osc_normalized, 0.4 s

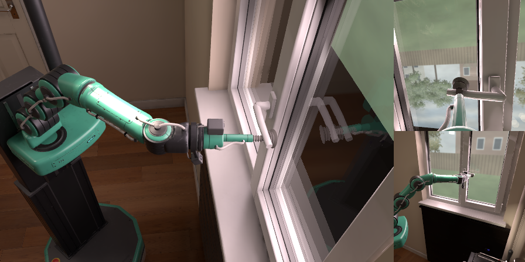R 807 216 1582, 79 61 -1, -61 79 -2, 40. Camera 970 -308 2180, -40 53 -75, 79 62 1

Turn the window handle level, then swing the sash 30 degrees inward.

[-0.096, -0.111, -0.035, 0.000, -0.008, 0.066, -1.00]
